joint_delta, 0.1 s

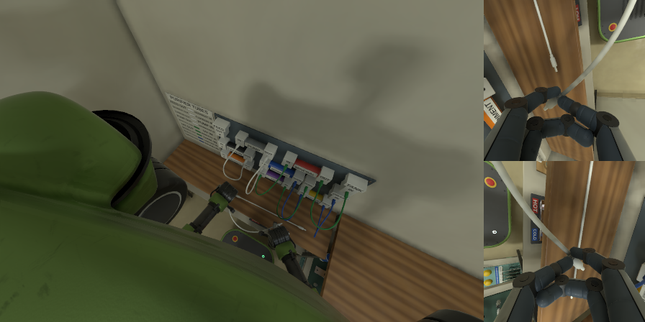R joints -47 -23 95 0 -79 35, 282 -76 821, 56 7 -83, 80 22 56, 0, tips 0 4 138, 12 16 147, -12 -21 98. L joints -7 -30 112 -14 -100 -5, 280 244 890, 39 11 -92, -89 30 -34, 0, tips 0 -1 138, 12 -14 146, -12 22 98. Torso joints 806. Base. Camera 88 32 1795, 43 24 -87, 49 -87 0

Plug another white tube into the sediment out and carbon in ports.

R426563479498458469500t500516490i500473486m500499500 L606523526416470261500t500491495i500526486m500500500 B500500500
